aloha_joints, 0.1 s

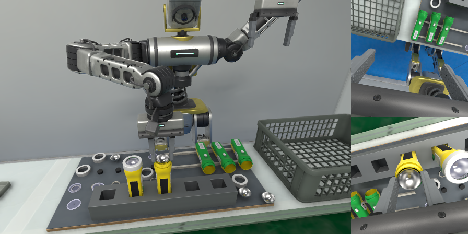R joints 97 27 -101 80 97 -84 52, 516 -127 189, 0 0 -100, 0 -100 0, 38. L joints -12 135 45 107 -40 97 -137, 326 237 452, 0 0 -100, 0 -100 0, 110. Torso joints 462. Base. Camera 957 -138 520, -89 10 -44, 12 99 -2
[-0.213, 2.359, 0.781, 1.860, -0.699, 1.695, -2.387, 1.00, 1.690, 0.470, -1.755, 1.389, 1.699, -1.465, 0.906, 0.34, 0.462, 0.000, 0.000, 0.000]

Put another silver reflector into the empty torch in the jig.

[-0.213, 2.359, 0.781, 1.859, -0.699, 1.695, -2.387, 1.00, 1.689, 0.469, -1.755, 1.388, 1.698, -1.464, 0.906, 0.39, 0.462, 0.000, 0.000, 0.000]
